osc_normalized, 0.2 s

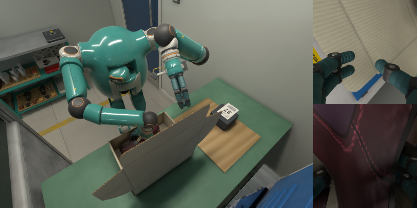R 484 -43 41, -14 -23 -96, -80 -56 24, 80, tips 0 -52 146, 12 49 147, -12 40 147. L 606 107 422, 75 -4 -66, -59 42 -69, 29, tips 0 24 145, 12 -22 147, -12 -23 147. Base. Camera 886 -110 808, -61 25 -75, 41 91 -3

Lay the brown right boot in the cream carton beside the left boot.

[0.000, 0.000, 0.000, 0.000, 0.000, 0.000, -0.37, 0.000, -0.026, -0.001, 0.000, 0.027, 0.000, 0.000, 0.024, 0.001, -0.002, 0.000, 0.000, -0.008, -0.001, 0.003, 0.53, 0.000, 0.000, 0.000, 0.000, 0.000, 0.000, 0.000, 0.000, 0.000, 0.000, 0.000, 0.000]
